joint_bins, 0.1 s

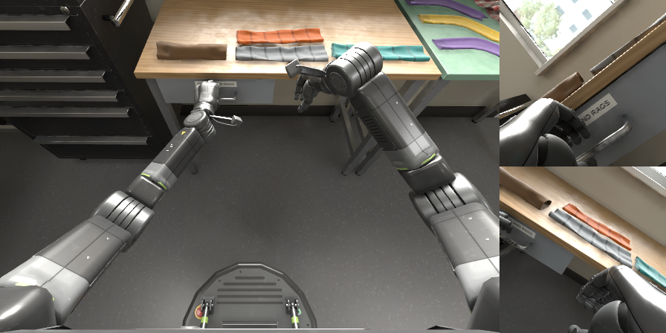R joints 54 28 -38 100 31 -82 42, 597 -140 830, 5 15 -99, 100 2 6, 28, tips 15 25 124, 21 68 125, 4 69 125, -12 69 122, -28 71 109. L joints 46 8 -37 58 -40 -26 71, 744 121 709, 64 -1 -77, -77 1 -64, 26, tips 15 -27 124, 21 -67 125, 4 -68 125, -13 -68 122, -27 -70 109. Torso joints 203. Base. Head 0 52. Camera 134 -1 1271, 50 0 -86, 0 -100 0

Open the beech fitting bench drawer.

128 128 128 128 128 128 128 75 128 128 128 128 128 128 128 128 128 128 128 128 128 128 128 129 127 129 124 125 130 130 68 128 128 128 128 128 128 128 128 128 128 128 128 128 128 128 128 128 128 128 128 128
